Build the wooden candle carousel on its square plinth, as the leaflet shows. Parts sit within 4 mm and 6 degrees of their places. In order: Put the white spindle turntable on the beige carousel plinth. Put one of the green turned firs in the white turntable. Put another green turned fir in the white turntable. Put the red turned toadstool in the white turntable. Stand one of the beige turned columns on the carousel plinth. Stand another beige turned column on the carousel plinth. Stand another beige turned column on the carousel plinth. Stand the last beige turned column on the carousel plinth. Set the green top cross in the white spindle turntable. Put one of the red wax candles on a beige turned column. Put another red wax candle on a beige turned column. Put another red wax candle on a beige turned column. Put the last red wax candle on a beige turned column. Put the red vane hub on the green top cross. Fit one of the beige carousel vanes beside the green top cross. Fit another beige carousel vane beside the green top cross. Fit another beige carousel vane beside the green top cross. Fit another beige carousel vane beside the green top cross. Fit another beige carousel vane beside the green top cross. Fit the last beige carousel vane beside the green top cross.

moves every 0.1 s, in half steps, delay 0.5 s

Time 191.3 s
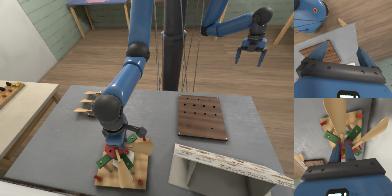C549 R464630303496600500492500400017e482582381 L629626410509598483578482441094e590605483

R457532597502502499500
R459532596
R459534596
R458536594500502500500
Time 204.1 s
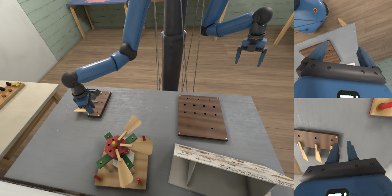C549 R403659367502600500510500401027e464598418 L629626410509598483578482441094e590605483

R486520514500510500500
R494512507
R501504502500502500500
hold
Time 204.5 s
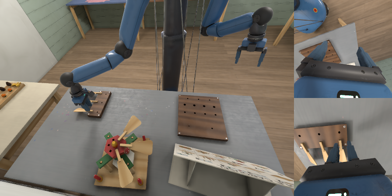C549 R393668378503600499489500401027e458596420 L629626410509598483578482441094e590605483

R500498500
hold
hold
R500508500
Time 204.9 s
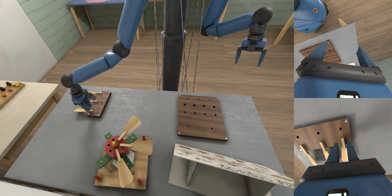C549 R391671380504600499484500401027e456596420 L629626410509598483578482441094e590605483

R500518500
R500528500
R497532499
R498528501
R500522500
